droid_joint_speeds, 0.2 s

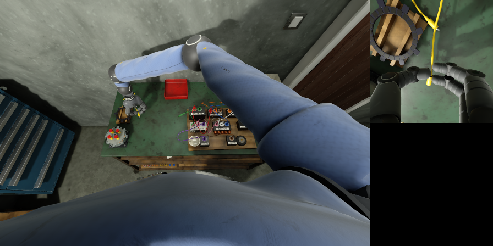R joints 75 -15 -113 64 -66 -5 -130, 663 336 870, 1 1 -100, 52 -85 0, 1, tips 0 -12 158, 15 11 159, -15 12 160. Torso joints 943. Base. Head 0 62. Camera 123 0 1739, 47 0 -89, 0 -100 0

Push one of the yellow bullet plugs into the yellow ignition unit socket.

[0.29, 0.09, 0.28, 0.34, -0.28, 0.06, 0.42, 1.00, 0.000, 0.005, -0.001, 0.000, -0.007, -0.004, 0.000, 0.000, 0.000, -0.001, 0.000, 0.000, 0.00, 0.00, 0.00]
